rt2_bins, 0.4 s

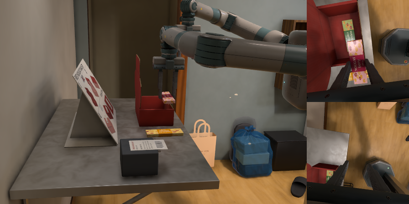R 554 -363 259, 0 0 -100, -98 -21 0, 62. L 641 -1 135, 1 1 -100, -98 -20 -1, 47. Base. Camera 610 1288 468, 7 -96 -27, -100 -7 2

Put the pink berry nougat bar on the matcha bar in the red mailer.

0 128 128 128 128 128 128 131 149 75 125 129 130 128 165 128 128 128
